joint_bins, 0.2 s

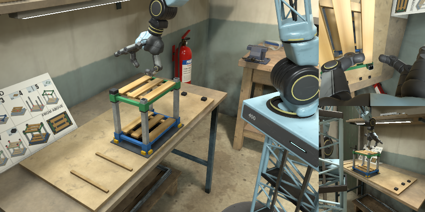R joints 24 11 -30 122 19 28 -10, 452 -460 306, 27 -26 -93, 48 -80 36, 35, tips 0 -31 158, 30 125 157, 0 28 160, -30 125 157. Torso joints 564. Base. Camera 831 584 718, -36 -81 -47, -91 41 -2

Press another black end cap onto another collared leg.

149 129 129 131 139 120 98 59 128 128 128 128 128 128 128 128 128 128 128 128 128 128 128 128
